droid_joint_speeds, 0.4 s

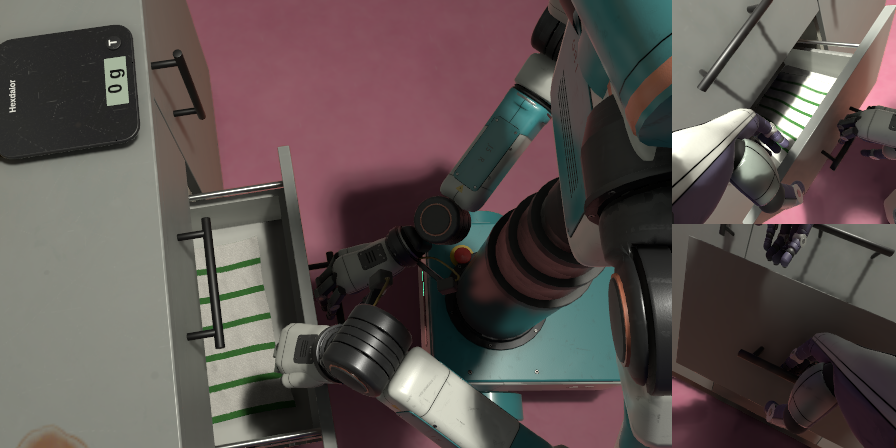R joints -9 13 -47 83 -85 -20 112, 294 59 422, 27 39 -88, 93 15 35, 39, tips 15 20 122, 21 72 123, 4 75 123, -12 76 120, -28 75 108. L joints -6 29 -22 131 12 -84 24, 324 154 588, -26 4 -96, -95 18 27, 50, tips 15 -15 122, 21 -80 123, 4 -80 123, -12 -81 120, -28 -82 106. Torso joints 261. Camera 311 282 1497, 0 -32 -95, -100 1 0

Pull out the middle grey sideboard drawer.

[-0.05, 0.02, 0.03, 0.13, 0.20, 0.01, -0.24, 0.57, 0.000, 0.000, 0.000, 0.002, 0.008, 0.002, 0.000, 0.000, 0.000, 0.000, 0.000, 0.000, 0.001, 0.006, -0.001, 0.00, 0.00, 0.00, 0.00, 0.00, 0.00, 0.00, 0.51, 0.000, -0.008, 0.000, 0.000, 0.011, 0.000, 0.000, 0.010, 0.000, 0.000, 0.009, 0.000, 0.000, 0.011, 0.002, 0.000]
